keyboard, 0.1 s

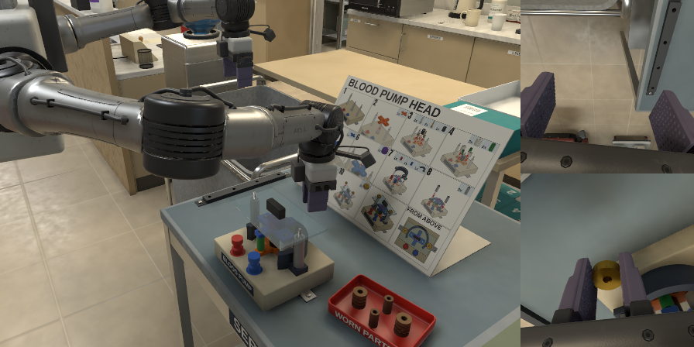R 106 473 746, 1 100 0, 19 0 -98, 25. L -62 314 1098, 0 100 0, 38 0 -92, 94. Base. Camera 563, 0 48 88, 100 1 0

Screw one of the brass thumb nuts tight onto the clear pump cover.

R> a12 r13 s3 q4 x25
